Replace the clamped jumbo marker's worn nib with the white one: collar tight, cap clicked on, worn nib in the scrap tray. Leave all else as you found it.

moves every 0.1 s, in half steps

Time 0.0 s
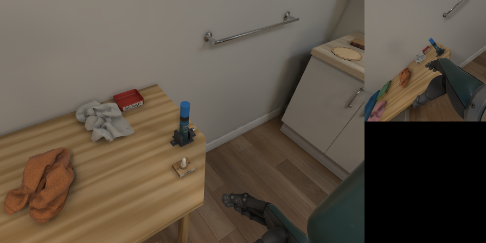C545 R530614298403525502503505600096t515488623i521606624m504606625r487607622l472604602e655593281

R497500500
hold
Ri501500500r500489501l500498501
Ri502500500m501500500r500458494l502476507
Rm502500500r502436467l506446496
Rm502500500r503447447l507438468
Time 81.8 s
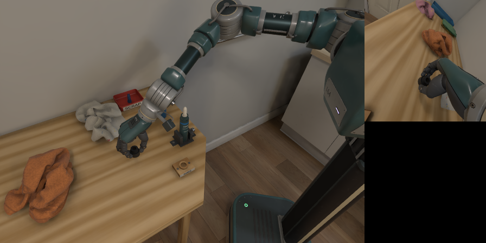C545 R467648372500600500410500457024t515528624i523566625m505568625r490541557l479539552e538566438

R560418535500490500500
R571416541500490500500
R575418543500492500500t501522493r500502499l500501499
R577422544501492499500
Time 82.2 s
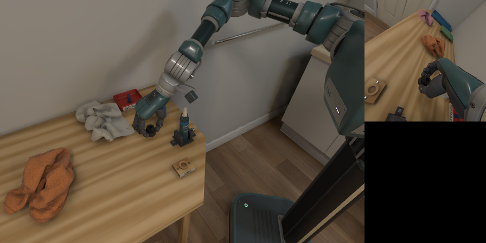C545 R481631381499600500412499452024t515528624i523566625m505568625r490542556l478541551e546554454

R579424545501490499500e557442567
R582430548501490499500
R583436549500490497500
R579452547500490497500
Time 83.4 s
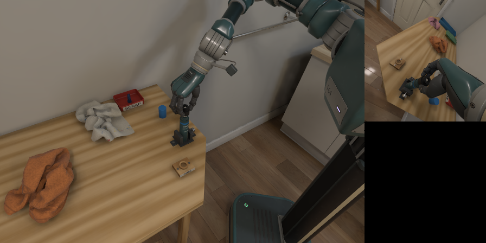C545 R507625397500600500419500441024t515528624i523565625m505568625r490543556l478541551e567548477

hold
hold
hold
hold
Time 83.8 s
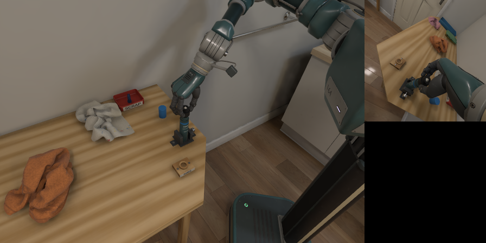C545 R507626397500600500419500441024t515528624i523565625m505568625r490543556l478541551e567549477

hold
hold
R503502497
R504504496
hold
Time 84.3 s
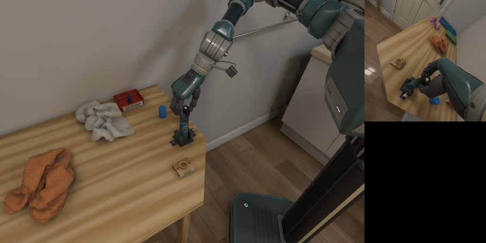C545 R507626397500600500419500441024t515528624i523565625m505568625r490543556l478541551e567549477

R500502497
R499502499
R499504499
hold
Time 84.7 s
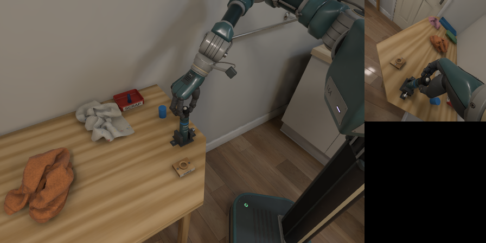C545 R507627397500600500419500441024t515528624i523565625m505568625r490543556l478541551e567550477

R500502497
R500502497
hold
R501502499
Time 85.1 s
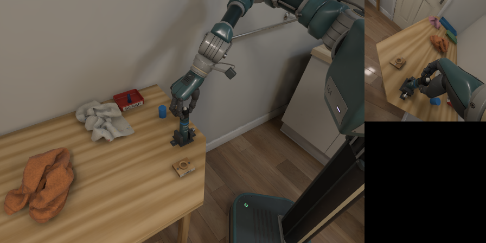C545 R507628397500600500419500441024t515528624i523565625m505568625r490543556l478541551e567550476

R503502497
R503502497
hold
hold
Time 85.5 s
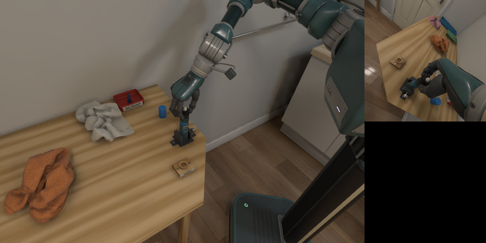C545 R507628397500600500419500441024t515528624i523565625m505568625r490543556l478541551e567550476

hold
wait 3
R501502499t500523492m501488495l500501500
R503506497500506500500
R503506497501534499500
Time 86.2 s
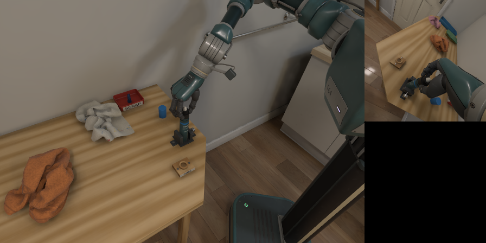C545 R507629397500600500418500442024t514528624i523565625m507568625r490543556l478542551e567551477

R502502496501568499500
R499502496500594500500
R497502497500610500500t504523492
R497500497500616500500
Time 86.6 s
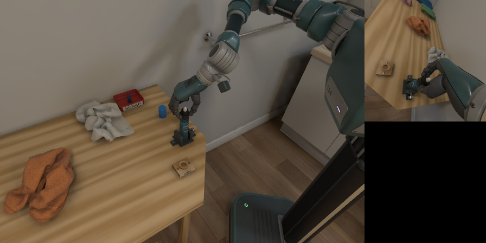C545 R507629396500600500401500488024t512528624i524565625m507568625r490543556l478542551e559557471

R499500499503618500500
R499500499503616500500e432520414
R499502499501616499500e439516413
R501502499501616499500t505524492
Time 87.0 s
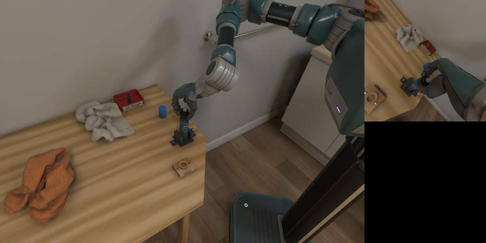C545 R506629396500600500424500565024t513528624i524565625m507568625r490543556l478542551e546561455

R503502500501616499500
R503502500501616499500
R503502500501618499500
R503500500500618500500
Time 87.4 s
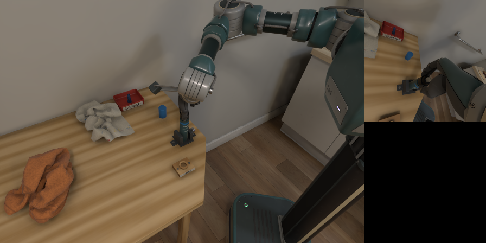C545 R506629397500600500508500600024t515528624i524565625m507568624r490543556l478542551e539567442

R503500500500616500500
R504500499500616500500
R504500499500616500500
R504500499500616500500
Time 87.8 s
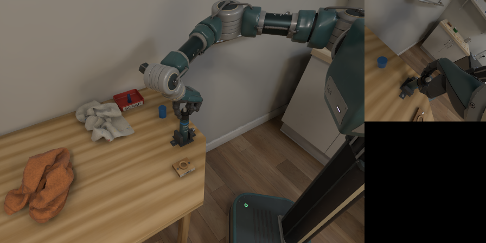C545 R506629397500600501573500569024t516528624i524565625m507568624r490543556l478542551e538568439

R504500499500616500500e504452520
R506500498500616500500e509438535
R503500497500616503500
R503500497499614501500
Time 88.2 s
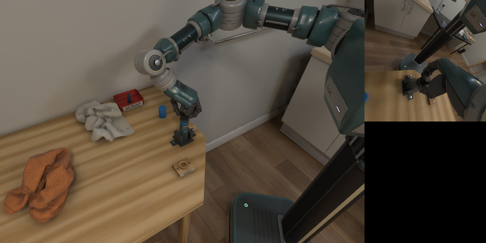C545 R506629397500600501598500483024t516527624i524565625m507567624r490543556l478542551e541561446

R504500496499616501500
R504500496500616500500
R504500496500616500500e560492586
R504500496499616501500
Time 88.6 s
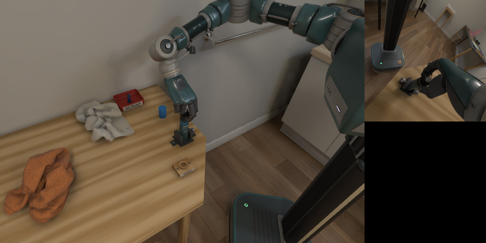C545 R507629397500600501554501416024t516527624i524565625m507567624r490543556l478542551e552561463

R502500496499614501500
R502500496499604501500
R502500496500594500500e539456532
R502500496499578501500t501514496i499494499m499494498
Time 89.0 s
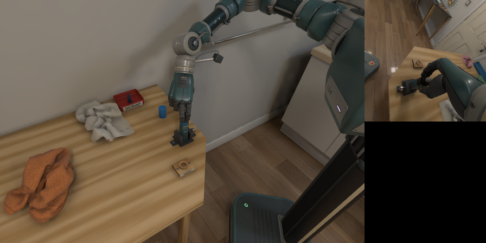C545 R507629397500600501481501402024t516527624i523565625m507567624r490543556l478542551e563555474

R502498496499552501500t500501500i500499500m500499500
R502498496499528501500t500499500i500501500m500501500
R502500496500512500500t501499500i500502500m501501500
Rt501499500i500503500m500502500
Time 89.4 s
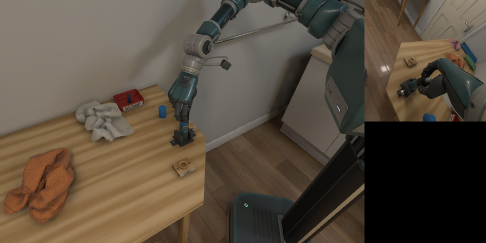C545 R507629396500600500457500410027t515525624i524566625m507568625r490543556l478542551e565549475

Rt501498500i500503500m500503500
Rt500494500i500505500m500506500r500499502l500499501
Rt500495500i500505500m500504500r500498506l501498505
R501500499500492500500m499502500r500499504l500499503
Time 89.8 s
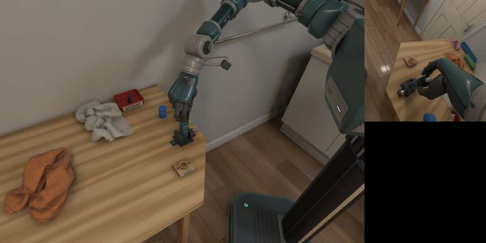C545 R507629396500600500456500410037t515520624i524571625m507574625r490542558l478541552e565549475

R499500501500468500500t500499500i500502500r500497504l501498505
R497498500500440500500r500498504l500500503
R499500499500414500500
R499500496500398500500l500500502
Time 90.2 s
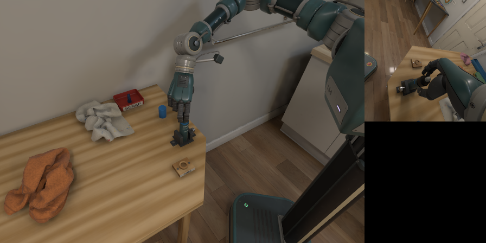C545 R506629397500600500493500400039t515519624i524573625m506574625r490539564l478540557e562557473

R499500496500390500500r500500502
R502498496500386500500
R503498497501386501500r500501501l501500501
R503498497501386501500r500501501
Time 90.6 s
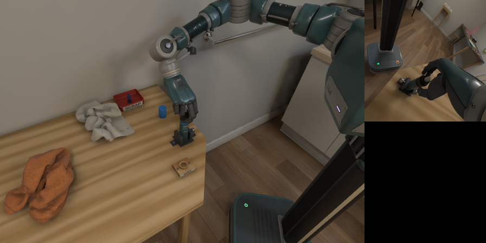C545 R506629396500600499567500426039t515519624i524573625m506574625r490539565l478539559e549563460

R501500499503386500500e445494410
R501500499503386500500
R501498499503386500500l500499501
R501500499503384503500e473472433
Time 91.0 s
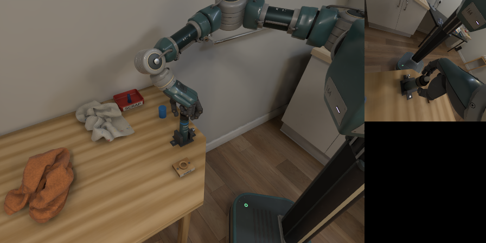C545 R506629396501600499600499497039t515519624i524573625m506574625r490540566l479539559e540561443

R501500499503384503500e477442432
R501498501504386502500e486438445
R501498501503386500500
R501500499500386500500
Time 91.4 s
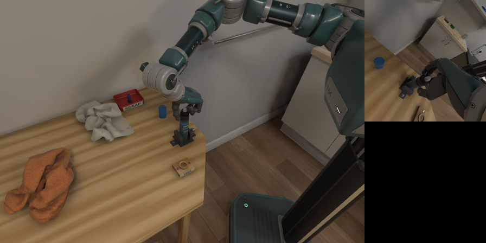C545 R506629396500600500570500572039t515519624i524573625m506574625r490540566l479539560e537551433

R501500499500386500500
R501498499500388500500e509460508
R504498499500388500500
R503498497500386500500e519476539
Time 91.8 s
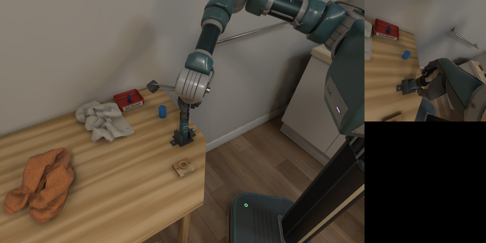C545 R506629396500600500496500600039t515519624i524573625m506574625r490540566l479539560e539543435

R503500497500386500500
R501500499500388500500
R501498499501388501500
R501498499499388501500
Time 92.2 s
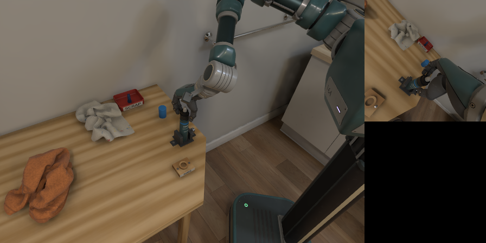C545 R506630397501600500431500573039t515519624i524573625m506574625r490540566l479539560e545539448

R503498497499386501500e561506599
R503498500499386501500e569522602
R501500501500388500500
R500500503499392501500t500504500i500497500m500497500
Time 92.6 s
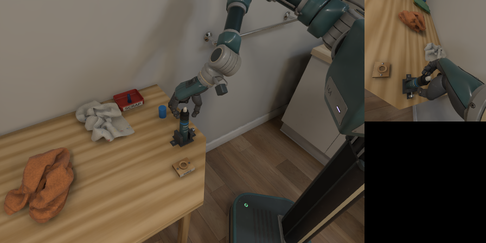C545 R507629397500600500400500499039t515519624i524573625m506574625r490540566l479539560e558540466

R500498500499406501500t500505500i500495500m500496500e542496538
R499498499499430501500t500505500m500496500e527506527
R497498500499462501500t500505500i500501500m500501500
R499498499t499504500i500501500
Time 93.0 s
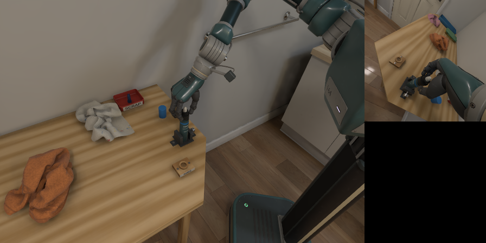C545 R507630397500600500419500442031t516525624i524570625m506571625r490540566l479539560e564539471

R500498497500498500500t499504500
Rt500504500
Rt500501500i500499500m500499500
R501500499t501507498i499496499m500496499r500500499l500501499
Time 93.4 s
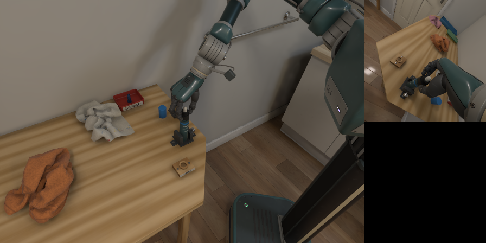C545 R507629397500600500419500441030t515527625i524571625m506573625r490540566l479539560e564539471

Rt501516495i499492498m500492498r500500497l501500497
Rt502524492i499489497m500490497l501500497
R500500497r500500497l501500497
Ri499489497m500491497r500500497l501500497
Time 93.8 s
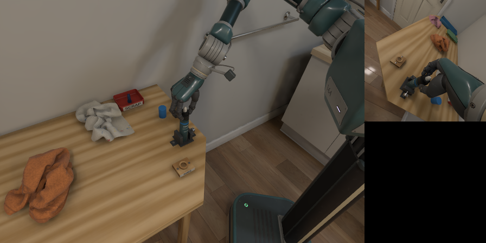C545 R507630397500600500419500441024t515530624i524569625m506569624r490540563l479539557e564539471

Rr500500497
Rr500500497l500500498
Rr500500497l500500498
R502500496500520500500e505540517
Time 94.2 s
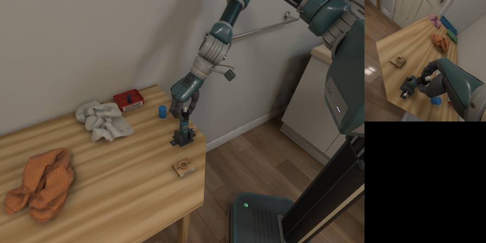C545 R507630397500600500419500441024t515529624i524568625m506569624r490540560l479539554e564539471

R502500496500554500500t502523492r500501498l500501498
R500500497500586500500
R499500496500606500500
R499500496501614501500t504522492i498490498r499501499l500501499
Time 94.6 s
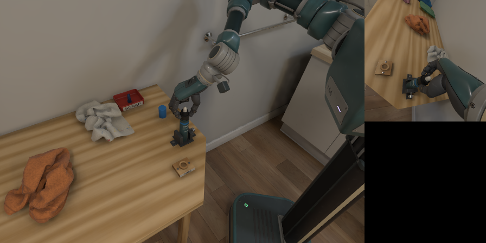C545 R507630397501600500400501490024t514529624i524568624m507569624r491541558l479540552e560550471

R499500496501618501500e428518422
R499500496503618500500
R497500497501616499500t504523492r500501499l500501499e436508407
R499500499501616499500
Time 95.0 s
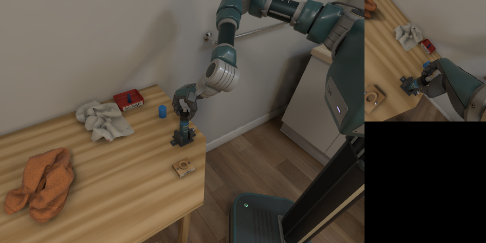C545 R506630396500600499426500567024t514529624i524568625m507569624r490541557l478541551e546553454

R500500500501616499500e458498419
R500502500501618499500e466474416
R501500499501618499500e474458419
R501500499501618499500
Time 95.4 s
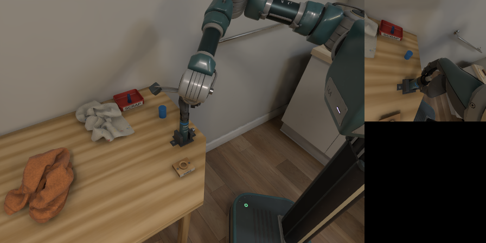C545 R506630396500600500510500600024t515529624i524568625m507569624r490542556l478542551e538549438

R503500500500618500500e488518471
R503500500500616500500
R503500500500616500500
R503500500499616499500
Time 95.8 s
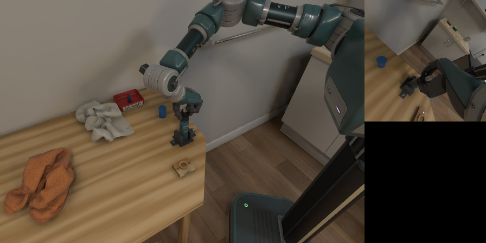C545 R506630396499600501580500559024t515529624i524568625m507569624r490542556l478542551e537554434

R503500500499616499500
R504500499500616500500e514522543
R504500499499616501500
R506500498499616501500
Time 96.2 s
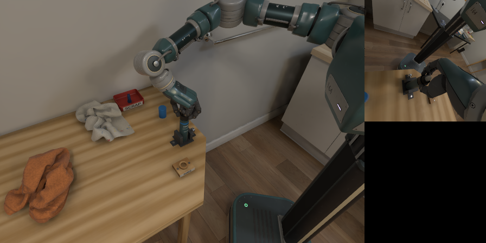C545 R506630397500600501598500481024t515529624i524568625m507568624r490542556l478542551e540559443

R504500496499616501500
R504500496499616501500
R504500496499616501500
R504500496499616501500
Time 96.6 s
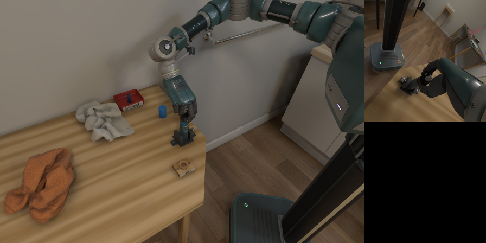C545 R506630397500600501552501415024t515529624i524568625m507568624r490542556l478542551e550560460

R504500496499616501500
R504500496499610501500
R502500496499602501500e551450543
R502500496500590503500t503516495i499493498m499494498r500501500
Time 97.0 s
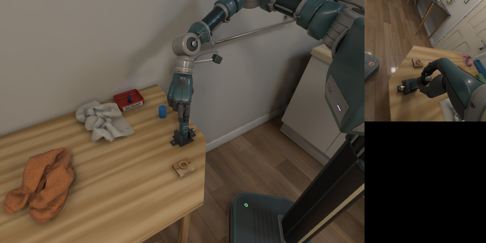C545 R506630397501600500479501402024t515529624i524568625m507568624r490542556l478542551e561553472

R503498495500562503500t501505499i500498500m500498500r500501500
R502498496500534503500t500499500i500501500m500501500r500499500
R502498496499514501500t500499500i500502500m501502500r500499500
Rt500499500i500503500m500503500
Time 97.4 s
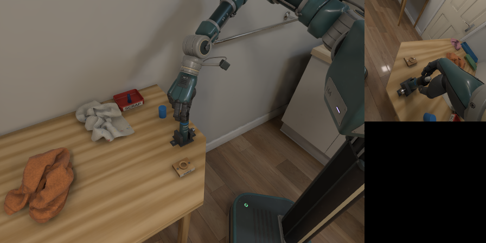C545 R506630397501600500457500410029t515526624i524569625m507570624r490542556l478542551e563544472

Rt500499500i500503500m500503500
Rt500494499i500504500m500504500r500500502l500499501
Rt501493499r500500504l500499504
R501500499501490501500t501495500m500501501r500499503l500499503
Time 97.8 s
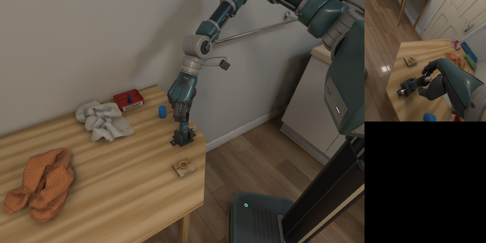C545 R506630397500600500457500409038t515520624i524573625m507574624r490541559l478541553e564544472

R500500497501466501500r500499506l501498505
R500500497500438500500t500500501l500500503
R500500497500412500500r500500504l500500503
R500500497500398500500r500500502l500500502
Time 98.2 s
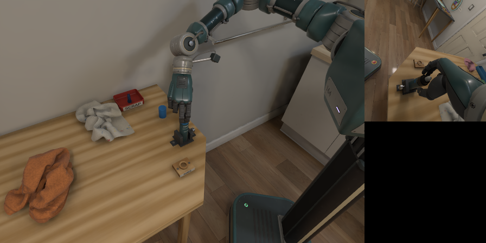C545 R506630397500600500505500400039t515519625i524574625m507573625r490541564l478540557e561555472

R500500494500390500500r500500502
R503500495500386500500
R502498496500384500500l501500501
R501498499501386501500
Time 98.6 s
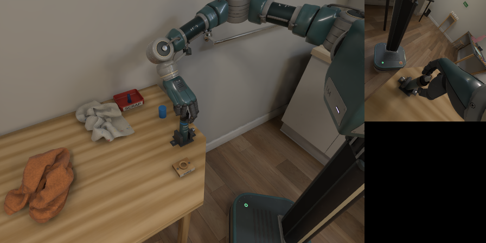C545 R506630396500600499576499435039t515520625i524574625m507573625r490540566l479539558e548561458

R503500497503386500500
R503500497503386500500l500500501e456490414
R501500499503386500500
R500498500503386503500
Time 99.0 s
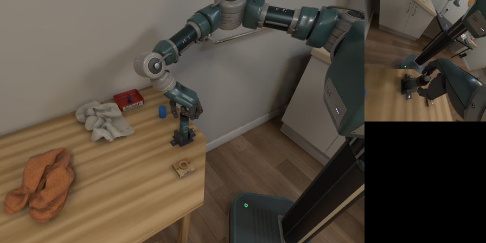C545 R506630396501600499600500509039t515520625i524574625m507573625r490540566l479539559e539560442

R503500500503384503500m500501500e480460441
R503498500503384503500
R501498499503386500500
R501500499503386500500
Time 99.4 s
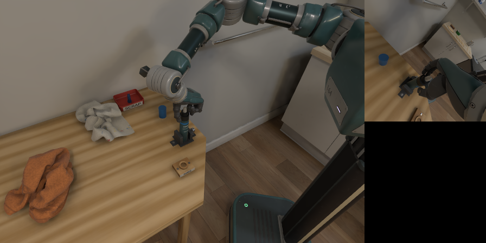C545 R506630396500600500561500579039t515520625i524574625m507574625r490540566l479539560e537553434

R501500499501386501500e504466499
R503500500500386500500
R503498500500388500500
R501498499500388500500
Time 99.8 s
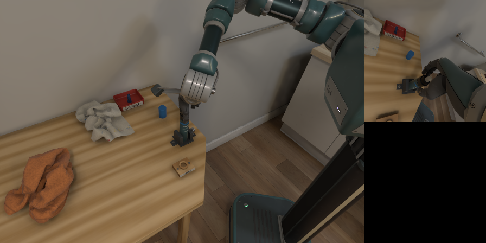C545 R506630397500600500493500600039t515520625i524574625m507574625r490540566l479539560e539545437

R503498497500388500500
R503500497500386500500
R501500499500386500500
R503498500500388500500
